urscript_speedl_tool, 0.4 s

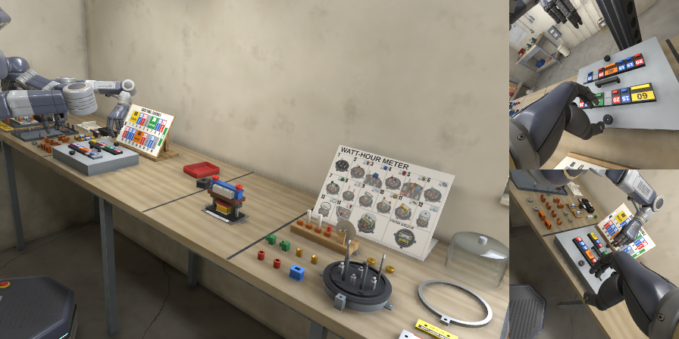R -796 455 1535, -1 100 -1, 24 1 97, 38, tips 15 20 124, 24 74 125, 6 73 125, -10 40 66, -22 39 59. L -642 532 1818, 0 100 -1, 23 1 97, 36, tips 15 -21 124, 24 -72 126, 6 -72 125, -10 -40 66, -21 -39 60. Base. Camera 658, 3 34 94, 100 -9 0

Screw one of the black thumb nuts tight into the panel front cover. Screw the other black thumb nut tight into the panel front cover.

speedl(in_tool([0.005, -0.010, -0.003, -0.01, 0.00, 0.00]), a=5) # right
rq_move(153) # right
set_thumb([0.000, 0.000, 0.000]) # right
set_index([0.000, 0.000, 0.000]) # right
set_middle([0.000, 0.000, 0.000]) # right
set_ring([0.000, 0.000, 0.000]) # right
set_little([0.000, 0.000, 0.000]) # right
speedl(in_tool([0.005, -0.010, -0.006, -0.01, 0.00, 0.00]), a=5) # left
rq_move(158) # left
set_thumb([0.000, 0.000, 0.000]) # left
set_index([0.000, 0.000, 0.000]) # left
set_middle([0.000, 0.000, 0.000]) # left
set_ring([0.000, 0.000, 0.000]) # left
set_little([0.000, 0.000, 0.000]) # left
set_base([-0.167, -0.123, -0.004])
